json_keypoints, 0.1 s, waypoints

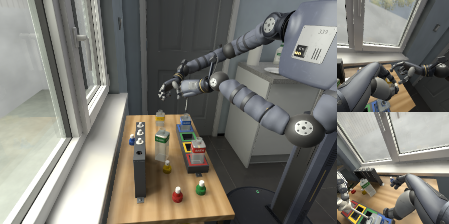R 505 -363 177, 5 82 -57, 100 -6 0, 63, tips 15 8 124, 24 85 126, 7 86 125, -10 41 66, -21 39 59. L 450 -274 249, -26 -78 -57, -95 32 0, 1, tips 15 -34 124, 16 -55 126, 7 -45 63, -10 -42 56, -22 -42 51. Camera 776 546 556, -25 -86 -44, -97 26 3
{"right": {"points": [498.8, -461.6, 246.1, 463.5, -361.0, 177.2, 546.0, -365.9, 177.4], "thumb": [14.7, 7.8, 124.3], "index": [24.1, 85.3, 125.5], "middle": [6.6, 85.6, 125.4], "ring": [-10.0, 40.7, 65.6], "little": [-21.1, 39.4, 59.3]}, "left": {"points": [481.7, -180.2, 317.4, 440.4, -270.2, 248.8, 460.6, -277.0, 248.8], "thumb": [15.1, -33.9, 124.3], "index": [16.0, -55.4, 125.8], "middle": [6.6, -45.2, 62.6], "ring": [-10.1, -42.2, 56.1], "little": [-21.8, -41.5, 50.9]}}

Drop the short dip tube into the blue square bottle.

{"right": {"points": [499.4, -461.3, 246.9, 463.7, -360.7, 177.9, 547.2, -365.7, 178.2], "thumb": [14.6, 8.1, 124.3], "index": [24.1, 85.5, 125.5], "middle": [6.5, 85.8, 125.5], "ring": [-10.0, 40.6, 65.2], "little": [-20.8, 39.4, 59.4]}, "left": {"points": [481.4, -180.3, 297.4, 440.5, -270.4, 228.7, 460.0, -276.9, 228.8], "thumb": [16.7, -47.2, 120.4], "index": [18.0, -43.3, 121.7], "middle": [6.5, -45.2, 63.1], "ring": [-10.2, -42.4, 56.0], "little": [-21.4, -41.5, 50.8]}}
